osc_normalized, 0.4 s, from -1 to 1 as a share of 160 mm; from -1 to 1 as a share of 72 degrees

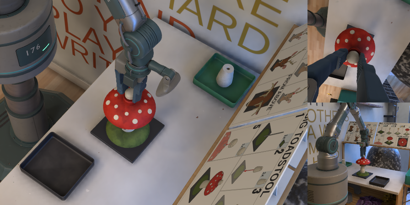R 570 13 215, 0 -1 -100, 99 12 0, 31. Camera 997 -574 1317, -29 46 -84, 77 63 8

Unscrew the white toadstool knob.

[-0.051, 0.062, -0.005, 0.002, 0.001, 0.713, 0.57]
